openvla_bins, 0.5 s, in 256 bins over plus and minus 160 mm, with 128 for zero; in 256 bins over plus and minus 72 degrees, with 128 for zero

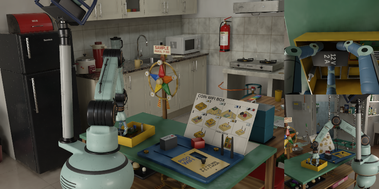R -148 245 2034, -3 96 29, 92 -8 37, 44, tips 0 -29 145, 22 8 144, -34 18 147. Base. Camera 804, -5 -96 -26

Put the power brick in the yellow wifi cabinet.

129 135 129 128 128 128 52 128 128 128 127 129 129 128 128 128 128 128 128
